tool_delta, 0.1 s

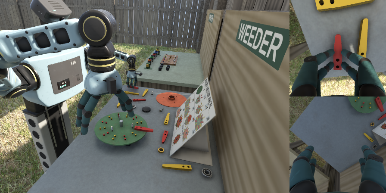R -93 260 376, 0 100 0, 81 0 59, 112, tips 19 -66 131, 19 66 131, -19 66 131, -19 -66 131. L -89 581 1307, 0 100 0, -38 0 -93, 14, tips 18 15 131, 19 -15 131, -19 -17 131, -19 16 131. Base. Camera 619, 1 46 89, 100 -3 0

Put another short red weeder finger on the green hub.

R500500500r500500500 L514548473500500473486t500490496i500517493m500516493r500484493 B500500500
